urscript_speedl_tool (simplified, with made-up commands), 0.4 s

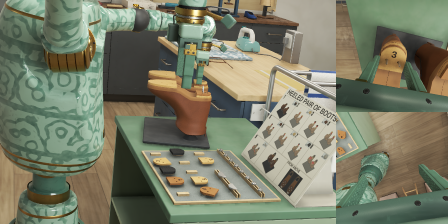R 62 270 1214, 0 100 0, 8 0 -100, 110. L 173 490 2175, -1 100 0, 2 0 -100, 52. Base. Camera 702, 3 28 96, 99 -10 0

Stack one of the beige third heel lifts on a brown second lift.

right: speedl(in_tool([0.000, 0.000, 0.000, 0.00, 0.00, 0.00]), a=5)
right: rq_move(0)
left: speedl(in_tool([-0.003, 0.001, 0.003, 0.00, 0.01, 0.00]), a=5)
left: rq_move(100)
set_base([0.000, 0.000, 0.000])
